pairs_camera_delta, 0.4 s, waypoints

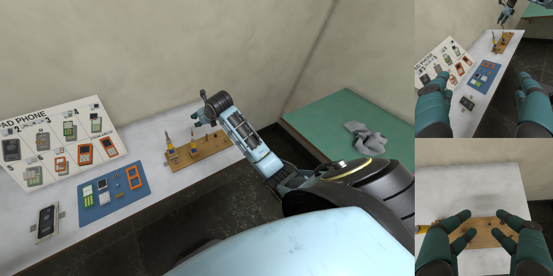R -18 -83 722, -25 10 96, 90 -34 27, 41, tips 19 -29 131, 19 28 131, -19 21 131, -19 -21 131. L -450 215 258, 28 -29 92, 83 55 -8, 112, tips 19 66 131, 19 -66 131, -19 -66 131, -19 66 131. Base. Head -28 52. Camera 703, 0 -61 -79

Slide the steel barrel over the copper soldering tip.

R: position x=+11 y=+36 z=+83 rotation rx=-0.1 ry=+1.1 rz=+1.3 grip=-1 thumb thumb_x=+0 thumb_y=+0 thumb_z=+0 index index_x=+0 index_y=+0 index_z=+0 middle middle_x=+0 middle_y=+0 middle_z=+0 ring ring_x=+0 ring_y=+0 ring_z=+0 | L: position x=+0 y=+0 z=+0 | base forward=+0 left=+0 turn_left=+0.0
